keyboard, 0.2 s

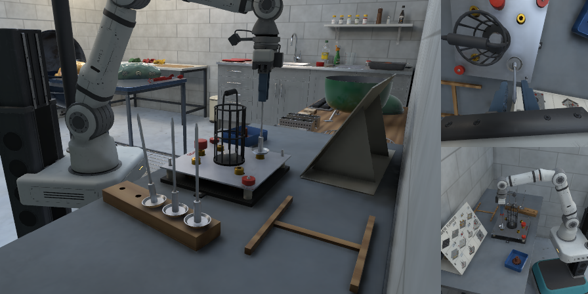R 117 144 876, 0 100 0, 29 0 96, 22. Base. Camera 356, 0 31 95, 100 -1 0

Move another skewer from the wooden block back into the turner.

> r28 w1
